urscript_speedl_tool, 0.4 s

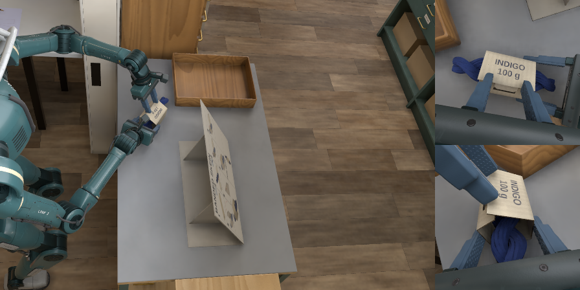R 10 1419 987, 32 50 80, 93 -1 -37, 71. L 16 1357 1030, 33 93 -14, -41 0 -91, 44. Base. Camera 1448, 16 83 54, 98 -19 0

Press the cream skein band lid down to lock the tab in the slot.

speedl(in_tool([0.000, 0.000, 0.000, 0.00, 0.00, 0.00]), a=5) # right
rq_move(92) # right
speedl(in_tool([-0.013, 0.001, 0.010, -0.01, 0.05, 0.01]), a=5) # left
rq_move(153) # left
set_base([0.000, 0.000, 0.000])
